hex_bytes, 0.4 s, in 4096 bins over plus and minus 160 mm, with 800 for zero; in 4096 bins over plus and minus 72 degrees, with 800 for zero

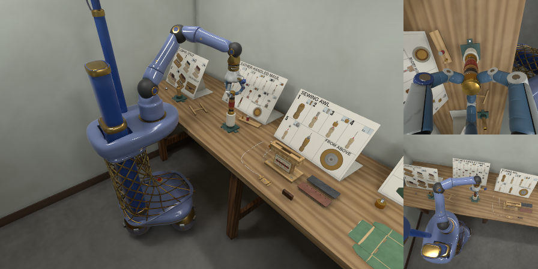R 155 632 1216, 0 100 0, -100 0 0, 26, tips 0 -22 132, 19 9 132, -17 11 132. Base. Camera 1659, -1 60 80, 100 3 0

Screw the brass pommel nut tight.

8008007F9806800664CA180072087F9138868D470F8AE8C6800800800
